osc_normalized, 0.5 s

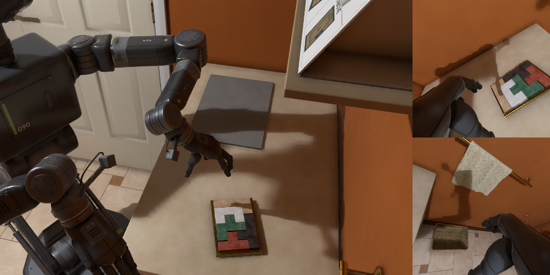R 598 -139 258, 0 0 -100, 100 0 0, 96, tips 15 -12 123, 21 106 124, 4 106 125, -13 107 122, -28 104 102. L 513 236 146, 1 2 -100, -70 -71 -2, 96, tips 15 11 124, 24 -104 125, 6 -105 126, -10 -40 66, -22 -39 60. Base. Camera 984 -307 970, -48 54 -69, 75 66 0

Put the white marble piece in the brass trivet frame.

done
